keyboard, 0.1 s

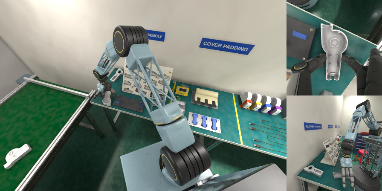R -323 870 689, -6 100 1, -100 -6 -4, 42, tips 0 -35 175, 30 114 166, 0 31 177, -30 114 166. Camera 1715, 0 78 62, 100 0 0

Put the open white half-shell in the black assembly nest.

> x15 index 0 -2 1 ring 0 -2 1
